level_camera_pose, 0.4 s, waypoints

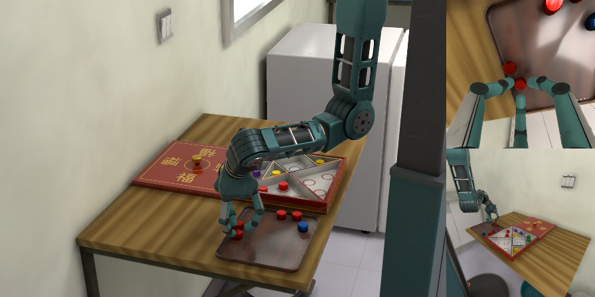R 4 782 1210, 0 100 1, 43 1 -90, 30, tips 0 -22 153, 20 12 153, -21 12 153. Base. Camera 820, -2 43 90, 100 4 0
R501695553500600501543501410030t500500500i500500500m500500500 B500500500

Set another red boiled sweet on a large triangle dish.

R501698553500600501543500410034t500497500i502501500m499501500
